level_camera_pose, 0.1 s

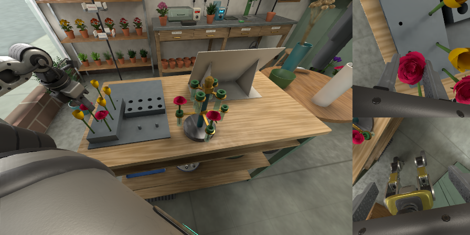R 227 61 122, 0 100 0, 87 0 -50, 110. L -356 343 369, 7 98 19, 94 0 -35, 34. Base. Head 30 48. Camera 484, 0 74 67, 100 0 0
R557515281500600500587500450110 L411586342507598519594500465034 B500500500 E500500

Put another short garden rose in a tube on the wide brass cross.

L411586342507598519594500465031
